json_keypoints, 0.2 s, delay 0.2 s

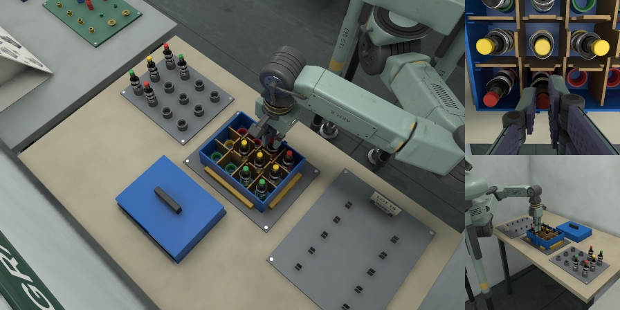R 546 -120 102, 0 0 -100, -13 -99 0, 11. Base. Camera 973 79 890, -38 -29 -88, -57 82 -2
{"arm": {"points": [546.2, -120.2, 222.2, 548.4, -104.7, 102.2, 544.3, -135.9, 102.2]}, "base": [0.0, 0.0, 0.000]}

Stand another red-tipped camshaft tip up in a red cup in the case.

{"arm": {"points": [546.3, -120.2, 216.8, 547.9, -110.4, 96.8, 545.3, -130.4, 96.9]}, "base": [-0.2, 0.2, 0.000]}
